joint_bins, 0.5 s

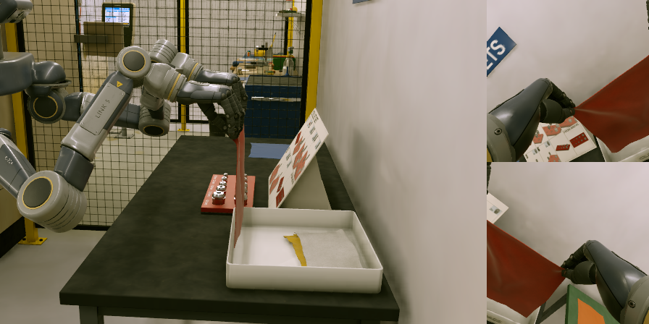R joints 33 78 -41 93 35 -84 29, 631 -192 329, 47 3 -88, 88 5 47, 0, tips 15 44 125, 23 52 126, 4 51 125, -13 47 122, -27 49 109. L joints 10 84 -49 85 23 -89 44, 634 27 328, 47 -3 -88, -88 6 -47, 0, tips 16 -42 125, 22 -51 126, 4 -48 126, -13 -47 121, -27 -49 109. Torso joints 538. Base. Camera 681 -1221 554, -2 96 -27, 100 3 2

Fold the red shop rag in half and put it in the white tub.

129 115 118 122 119 147 127 0 128 128 128 128 128 128 128 128 128 128 128 128 128 128 128 130 117 118 121 120 146 134 0 128 128 128 128 128 128 128 128 128 128 128 128 128 128 128 128 128 128 128
